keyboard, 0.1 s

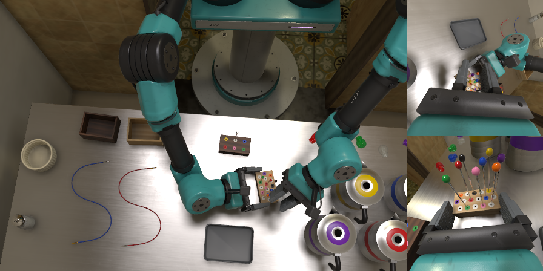R 149 1196 181, 93 34 15, 16 0 -99, 90. L 185 1088 133, -65 64 -40, -72 -37 58, 27. Camera 1230, -1 96 27, 100 1 0

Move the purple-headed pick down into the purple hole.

R> x8 L> f2 x3
